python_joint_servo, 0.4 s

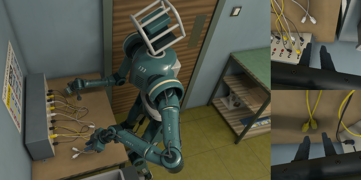R joints 14 6 -12 94 -31 -93 66, 496 -317 54, 32 -59 -74, 87 50 -2, 30. L joints 63 73 -86 129 36 -48 54, 451 233 164, 63 -24 -74, 34 94 -1, 22. Torso joints 460. Base. Camera 482 843 1176, -28 -65 -70, -94 32 8
right.servo_j([0.246, 0.111, -0.214, 1.646, -0.536, -1.615, 1.145])
right.gripper.move(0.030)
left.servo_j([1.093, 1.271, -1.498, 2.249, 0.627, -0.829, 0.948])
left.gripper.move(0.022)
torso.move(0.460)
base.move(0.000, 0.000, 0.000)

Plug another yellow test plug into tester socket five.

right.servo_j([0.282, 0.131, -0.183, 1.523, -0.502, -1.507, 1.161])
left.servo_j([1.093, 1.270, -1.498, 2.249, 0.627, -0.830, 0.948])
